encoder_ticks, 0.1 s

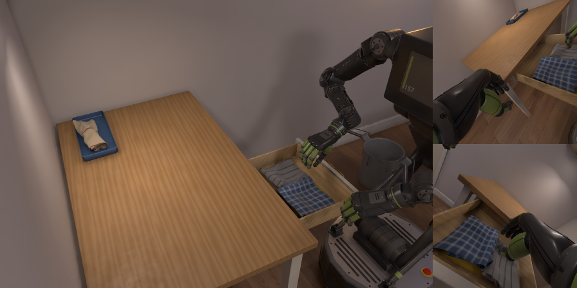R joints 3 46 -55 132 -29 -65 69, 369 -144 796, 41 1 -91, 91 13 40, 27, tips 15 26 124, 21 68 125, 4 68 125, -13 68 121, -27 70 109. L joints 41 59 -58 116 57 -43 25, 445 150 856, 0 -25 -97, -84 52 -14, 24, tips 15 -27 124, 21 -66 125, 4 -67 126, -12 -67 121, -28 -69 109. Torso joints 412. Base. Camera 1091 638 1672, -31 -73 -60, -91 42 -4
2084,2573,1418,3546,1716,1311,2834,27,15,26,124,21,68,125,4,68,125,-13,68,121,-27,70,109,2511,2715,1383,3372,2697,1555,2338,24,15,-27,124,21,-66,125,4,-67,126,-12,-67,121,-28,-69,109,412,0,0,2048

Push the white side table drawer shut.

2072,2611,1436,3550,1725,1337,2855,27,15,26,124,21,67,126,4,67,125,-13,69,121,-27,69,109,2511,2715,1383,3372,2697,1554,2338,25,15,-28,124,21,-66,125,4,-67,126,-12,-67,121,-27,-69,109,412,0,15,2048
